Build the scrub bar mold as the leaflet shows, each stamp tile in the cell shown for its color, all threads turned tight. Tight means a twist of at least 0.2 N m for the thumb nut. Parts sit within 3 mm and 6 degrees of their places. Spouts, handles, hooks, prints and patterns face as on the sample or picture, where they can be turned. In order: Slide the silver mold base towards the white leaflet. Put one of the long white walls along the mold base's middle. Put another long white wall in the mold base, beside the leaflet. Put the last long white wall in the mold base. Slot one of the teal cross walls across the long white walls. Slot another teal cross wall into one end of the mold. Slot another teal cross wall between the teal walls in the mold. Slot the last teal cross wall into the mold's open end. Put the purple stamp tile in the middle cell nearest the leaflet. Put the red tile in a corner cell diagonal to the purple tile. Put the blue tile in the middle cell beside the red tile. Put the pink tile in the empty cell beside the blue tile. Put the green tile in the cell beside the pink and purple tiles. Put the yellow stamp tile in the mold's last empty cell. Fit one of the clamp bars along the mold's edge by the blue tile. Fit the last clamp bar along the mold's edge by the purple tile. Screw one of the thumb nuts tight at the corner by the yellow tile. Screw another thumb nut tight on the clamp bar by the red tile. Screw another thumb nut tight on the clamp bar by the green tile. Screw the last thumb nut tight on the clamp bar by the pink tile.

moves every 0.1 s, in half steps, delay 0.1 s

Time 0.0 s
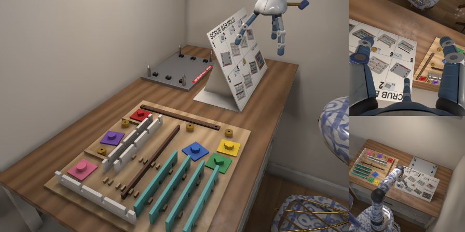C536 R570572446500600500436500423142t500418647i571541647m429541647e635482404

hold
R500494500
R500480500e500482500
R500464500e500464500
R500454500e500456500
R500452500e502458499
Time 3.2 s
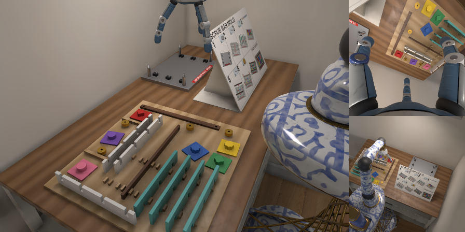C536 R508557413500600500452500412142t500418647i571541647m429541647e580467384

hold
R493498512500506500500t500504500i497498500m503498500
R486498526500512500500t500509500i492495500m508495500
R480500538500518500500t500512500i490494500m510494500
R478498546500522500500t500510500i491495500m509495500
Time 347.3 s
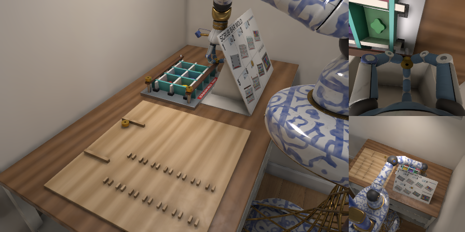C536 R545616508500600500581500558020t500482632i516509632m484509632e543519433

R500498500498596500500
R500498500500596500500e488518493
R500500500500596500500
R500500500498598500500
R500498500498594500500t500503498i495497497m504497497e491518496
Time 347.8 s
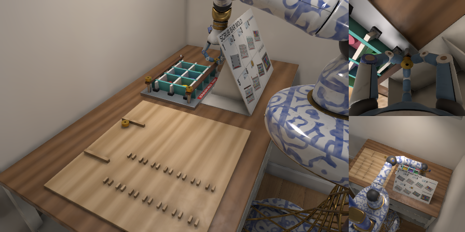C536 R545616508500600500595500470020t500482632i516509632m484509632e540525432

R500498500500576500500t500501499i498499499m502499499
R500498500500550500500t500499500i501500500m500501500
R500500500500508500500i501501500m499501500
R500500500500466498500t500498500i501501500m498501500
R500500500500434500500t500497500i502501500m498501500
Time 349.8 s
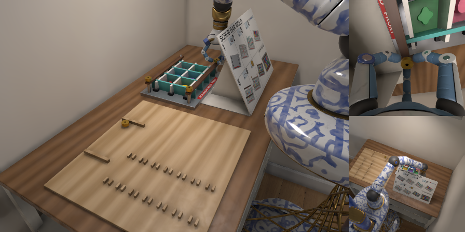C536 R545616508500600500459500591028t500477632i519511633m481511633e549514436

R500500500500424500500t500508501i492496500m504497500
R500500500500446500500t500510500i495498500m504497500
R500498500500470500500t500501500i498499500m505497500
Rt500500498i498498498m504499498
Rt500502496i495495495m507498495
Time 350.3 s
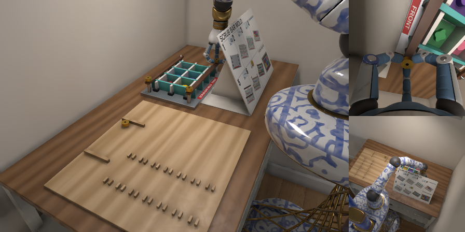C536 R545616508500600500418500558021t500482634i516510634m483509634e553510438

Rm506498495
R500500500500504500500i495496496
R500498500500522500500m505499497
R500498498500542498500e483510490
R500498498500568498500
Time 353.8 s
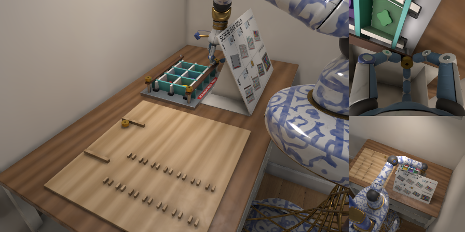C536 R545616508500600500549500587029t500478632i520511632m481511633e544519434

R500500498500404500500
R502500500500404500500e514484509
R500498500500404500500
R500500500500402500500
R502500500500408500500t500503500i498499500m503499500
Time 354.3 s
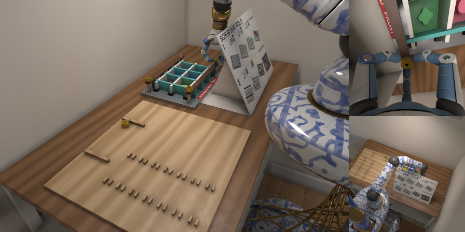C536 R545616508500600500459500591029t500478632i520511632m481511633e548514436

R500498500500426500500t500509500i493496500m508496500e514490507
R500498500500448500500t500501499i499500499m502499499
R500498500500492500500t500502498i496498497m504498497
R500500500500534500500t500503497i495497496m506497495
R498500500500566500500t500503499i496497498m504498497
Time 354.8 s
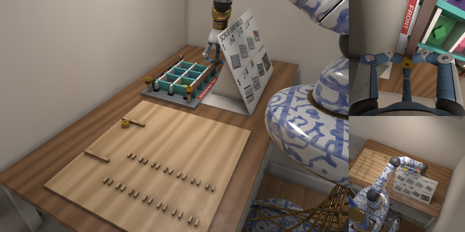C536 R545616508500600500426500567022t500481632i517509632m484509632e552511438

R500498500500588500500i496498498e479518489
R500500500500596500500t500503499i495498498m504497498
R498500499500596500500t500504498i494498497m505497497
R498500500500598500500i493498497
R500500500498596500500i494498497e482522492
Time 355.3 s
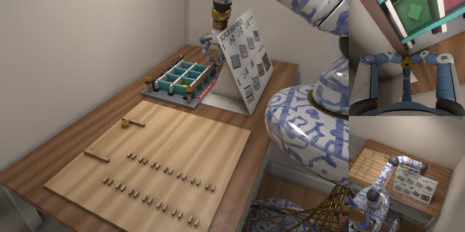C536 R545617508500600500501500600020t500482632i516509632m484509632e547515435

R500500500498596500500m506497497
R498500500500596500500
R500500500500596500500
R500500500500596500500e486518491
R498500500500598500500
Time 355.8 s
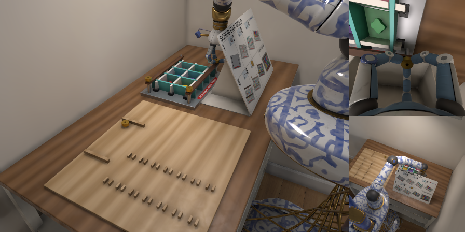C536 R545617508500600500581500559020t500482632i516509632m484509632e543520433

R500500500500598500500
R500500500498596500500e488520494
R500500500498596500500
R500500500500596500500
R500500500500594500500t500503498i496498497m504497497e490518494
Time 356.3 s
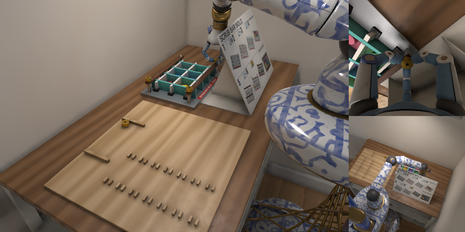C536 R545617508500600500595500469020t500482632i516509632m484509632e540525432

R500500500498576499500t500501499i498499499m501499499
R500500500498550500500t500499500i500501500m499500500
R500500500500508500500t500498500i501501500m499501500
R500500500500468500500t500498500i501501500m498501500
R500500500500434500500t500498500i502501500m498501500e504490501
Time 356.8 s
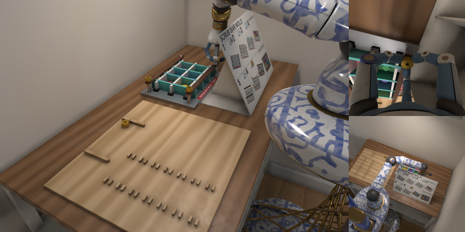C536 R545617508500600500575500434023t500480632i517510632m483509632e538528431

R500500500502412500500
R500498500502404500500
R500498500500404500500e507488503
R502500500500404500500t500499500
R500500500500404500500m499501500
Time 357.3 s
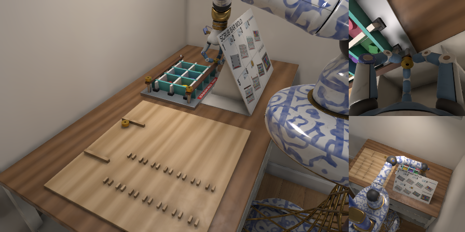C536 R545617508501600500599500513027t500479632i519511632m481510632e540524432

R500498500500404500500
R500500500502402501500t500499501i500500501e512482506
R502500500502404501500
R502498500500404500500
R500498500500404500500
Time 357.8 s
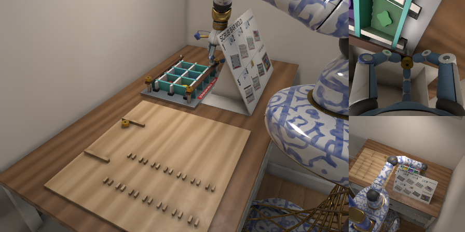C536 R545617507500600500549500587029t500477633i519511633m481511632e544519434

R500500502500404500500e514486507
R500500500500404500500
R500500500502404500500
R502498500502404500500
R502498500500406500500t500503500i497499500m502499500e514488509
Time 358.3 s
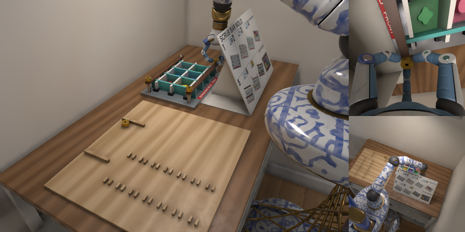C536 R545617508500600500459500591029t500477633i519511633m480511632e548514436

R500500500500424500500t500509500i495497500m507496500
R500500500500446500500t500510500m509495500
R500498500500472500500t500499500i495497500m504498500
R498500500500492500500t500500498i497498498m502499498
Rt500502496i494496495m504498495
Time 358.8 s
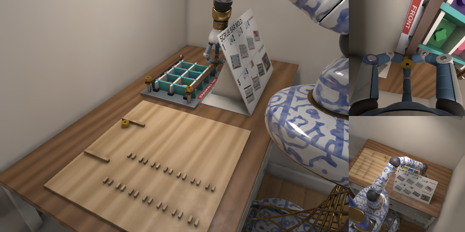C536 R545616508500600500419500558021t500481634i516510634m484509634e552511438

Rt500506496i492496494m507497494
R502498500500504500500t500504498i495497497m505498497
R500498500500522500500
R500498500500542500500i495497497
R500496500500568500500
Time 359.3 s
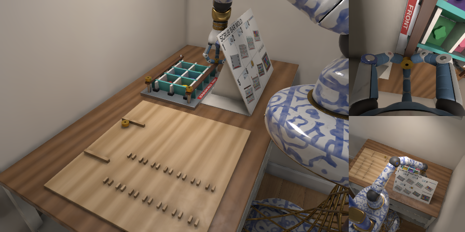C536 R545617508500600500426500567020t500482632i516509633m484509632e551512438

R500496500500588500500
R500498500500594500500i494497496m506497497e479520489
R500498500498596500500t500504497m506497496
R500498500498598500500t500505497i493496495m507496496
R500498500500596500500
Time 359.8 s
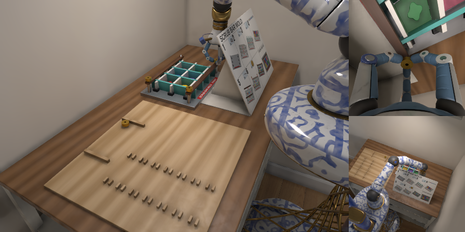C536 R545617508500600499502501600020t500482633i516509633m484509632e547516436

R500498500500596500500e481520490
R498498500500596500500
R498498500500596500500
R500498500498596500500
R500498500498596500500e488518493
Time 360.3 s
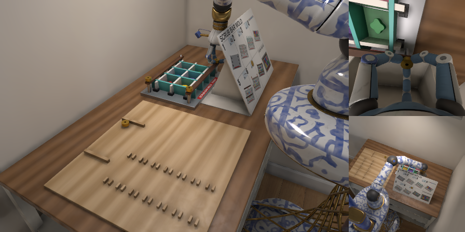C536 R545617508500600500581500558020t500482632i516508633m484509632e543521433

R500498500500598500500
R498498500500598500500
R498498500498596500500e489522496
R500498500498596500500
R500498500500594498500t500503498i494497497m505497497
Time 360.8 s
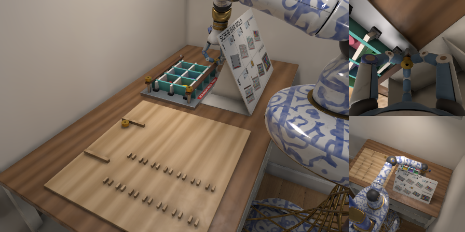C536 R545617508500600500595500470020t500482632i516509633m484509632e540526432

R500498500500576498500t500501499i498499499m502499499
R500498500500550500500t500499500i501500500m499500500
R500498500500508500500t500499500i501501500m499501500
R500498500500466500500t500498500i501501500m498501500e500500502
R500500500500434500500t500497500i501501500m498501500
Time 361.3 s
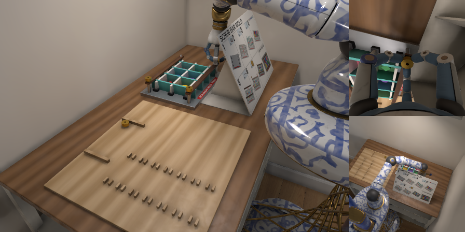C536 R545617508500600500575500434023t500481633i518510633m483510633e538528431

R500500500500412500500i502501499m498501499
R500500500500404500500
R500498500502404500500e507486504
R502498500502404500500m499500500
R502500500500404502500
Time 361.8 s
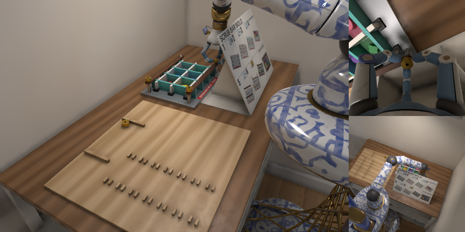C536 R545617508500600500599500513028t500478633i519511633m481511632e540524432

R502500500500404500500e512484509
R500498500502404500500
R500498500502404500500e510486506
R500500500500404500500
R500500500500404500500
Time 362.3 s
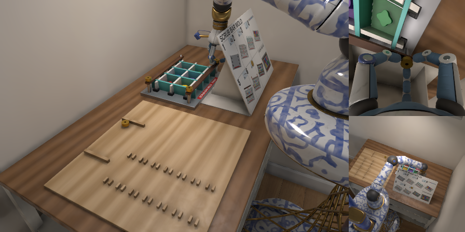C536 R545617508500600500549500587029t500478633i520511633m481511632e543519434

R500500500500404500500
R502498500500404500500e514486507
R500498502500404500500
R500500500500404500500
R500500500500406502500t500503500i497499500m502499500
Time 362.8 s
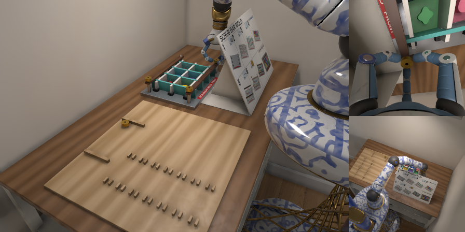C536 R545617508500600500459501591029t500478633i520511633m481511632e548515436

R500498500500424502500t500509500i493496500m507496501
R500500500502450500500t500505500i491495500m509495500e504494501
R500500500502492500500t500499500i496497500m504498500
R500500500500534500500t500501498i498498498m502500498
R500502500498568500500t500504497i496497496m505498496
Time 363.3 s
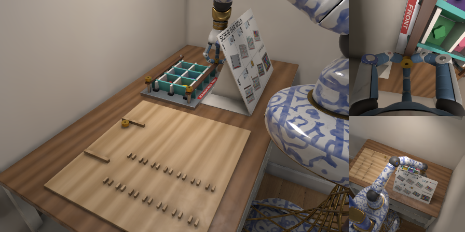C536 R545616508500600500426500567021t500480634i516509634m484509634e551512438

R500502498498588500500t500507496i492497494m507496494
R500500500498596500500e479520489
R500498500498596500500
R500498500500596498500m506496496
R500498500500596498500
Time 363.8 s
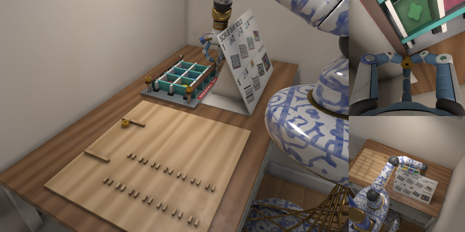C536 R545617508500600499501501600020t500482632i516509632m485509632e547516436

R498498500500598500500e483520490
R498498500500598500500
R500500500500596500500
R500500500498596500500e486520493
R500498500498596500500
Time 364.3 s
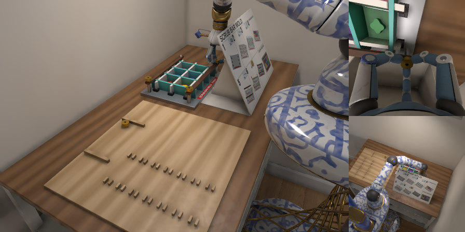C536 R545617508500600500581500558020t500482632i515509632m484509632e543521433

R498498500500596500500
R500500500500596500500
R500500500498596500500e490518494
R500498500498596500500
R500498500500594498500t500503498i495496497m505497497
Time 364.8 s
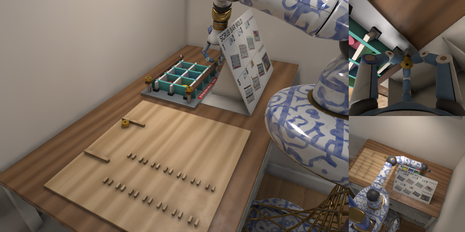C536 R545617508500600500595500470020t500482632i515509632m484509632e540526432

R500500500500576498500t500501499i498499499m502499499e493514497
R500500500500550500500t500499500i500501500m499500500
R500498500500508500500t500499500i501501500m499500500
R500500500500468500500t500498500i501501500m498501500
R500500500500434500500t500497500i502501500m498501500e505492503
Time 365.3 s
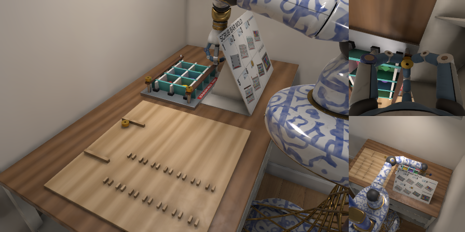C536 R545617508500600500575500434023t500481633i517510633m483509633e538528431

R500500500500412500500m498501500
R500500500500404500500i502501500e507488504
R500498500502404501500
R500498500502404501500
R502500500500404500500m500501500e510486506
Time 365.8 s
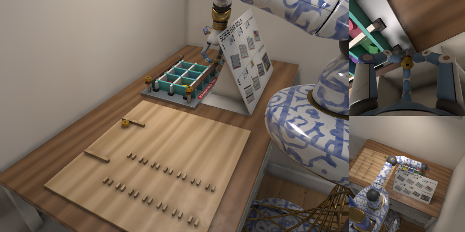C536 R545617508500600500599500513028t500478633i519511633m481510633e540524432

R502500500500404500500
R500500500502404500500
R500498500502404500500e512484506
R500500500500402500500
R500500500500404500500
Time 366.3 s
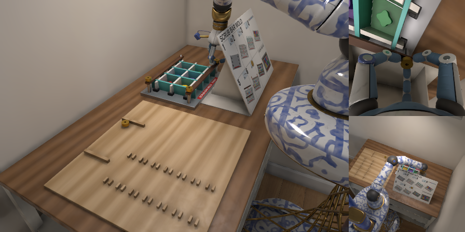C536 R545617508500600500549500587029t500478633i520511633m481511633e543520434

R502498501502404500500e512484507
R502498500500404500500
R500500498500404500500
R500500500500404500500
R500500500502408500500t500503500i497498500m503498500e514486509
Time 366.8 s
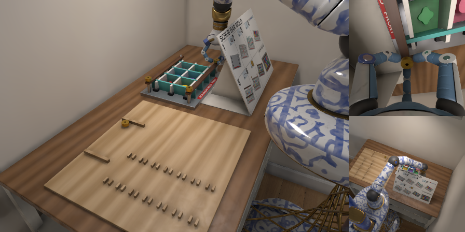C536 R545617508500600500459500591029t500478633i520511633m481511633e548515436

R500498500500424500500t500509500i492496500m504497500
R500498500500446500500t500510500i495497500m504497500
R500500502500472500500t500499500i495497500
R500500502500492500500t500500498i498498497m503499498
Rt500502496i495496495m506497495
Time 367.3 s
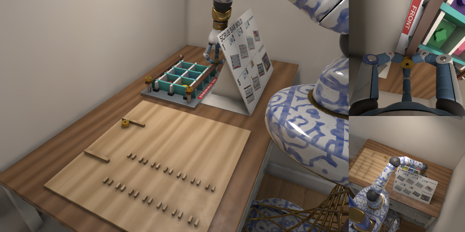C536 R545617508500600500419500558022t500481634i516510634m483509634e551512438

Rt500506496i492495494m508497495
hold
Ri493495495
hold
R502496500
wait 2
R500496500500520500500t500506497i491493494m509497495
R500496500500544500500t500510494i485490489m515493490
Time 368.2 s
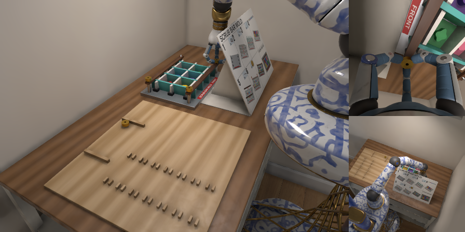C536 R545617508500600500419500558020t500482632i516509633m484508632e551512438

R500496500500570502500t500513491i481489485m518491486e483512490
R500496498500586502500m517490487
R498494499500576500500
R498494499498560500500
R498494500500552500500m516491487
